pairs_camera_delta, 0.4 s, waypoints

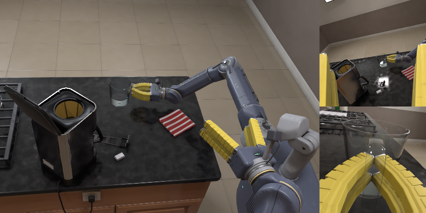R -151 -89 1850, -99 -10 -8, 1 -72 70, 0. L 174 46 876, -32 -66 68, 91 -1 42, 110. Camera 2285, 12 -69 -71

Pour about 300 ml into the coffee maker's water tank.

R: position x=-11 y=-16 z=-14 rotation rx=+0.0 ry=-3.0 rz=+2.9 | L: position x=+0 y=+0 z=+0 grip=+1
